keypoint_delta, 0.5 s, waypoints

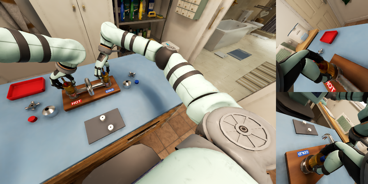R -157 363 384, 0 100 0, -51 0 -86, 35, tips 13 15 105, 20 62 106, 5 62 105. L -314 364 295, 0 100 -1, 97 1 25, 35, tips 13 -14 105, 20 -62 106, 5 -61 106. Base. Camera 468, 6 79 61, 100 -8 0

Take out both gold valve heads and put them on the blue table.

R539467541507501471492501529t501515497i500492498m500493498 L445468488485499475515500526t499484497i499508498m500507498
